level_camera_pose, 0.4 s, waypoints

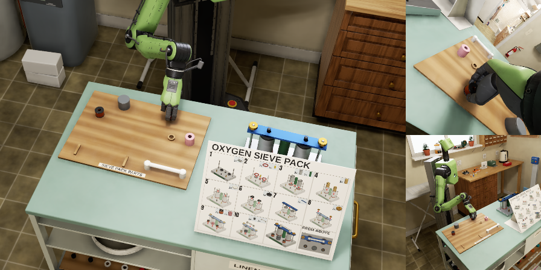R -47 1470 1294, -10 99 2, -13 0 -99, 23, tips 15 29 124, 24 67 125, 6 65 125, -10 40 60. Base. Camera 1500, 3 78 63, 100 -4 0
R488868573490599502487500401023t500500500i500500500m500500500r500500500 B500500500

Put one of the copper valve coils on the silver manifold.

R490863572489599502486500401008t501514496i499492498m500494498r500501497
